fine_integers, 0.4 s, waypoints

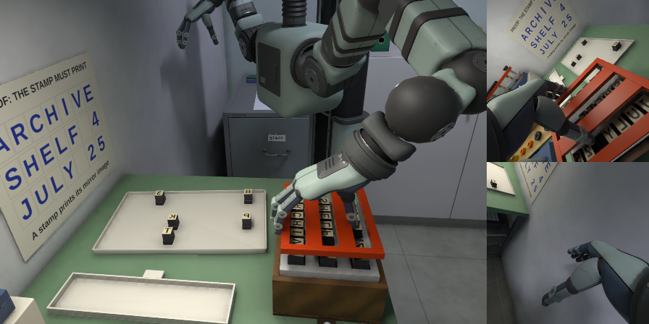R 282 -139 251, 0 0 -100, 100 0 0, 81, tips 13 -10 103, 18 89 104, 3 90 105, -11 90 102. L 320 564 115, -3 -8 -100, -87 50 -2, 81, tips 13 12 103, 17 -90 104, 3 -91 103, -11 -90 102. Base. Camera 547 906 425, -30 -83 -47, -93 37 -5
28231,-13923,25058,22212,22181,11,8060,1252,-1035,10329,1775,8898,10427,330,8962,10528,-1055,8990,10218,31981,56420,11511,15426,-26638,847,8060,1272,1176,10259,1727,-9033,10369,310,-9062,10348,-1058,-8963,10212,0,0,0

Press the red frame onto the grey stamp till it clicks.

28225,-13823,25070,22208,22178,5,8060,1251,-1032,10330,1776,8897,10428,329,8961,10529,-1056,8988,10219,32008,56422,10792,15048,-25967,1580,7465,1161,-1155,10532,1666,-7075,10793,339,-8602,10382,-935,-8176,10383,-11,-1,0
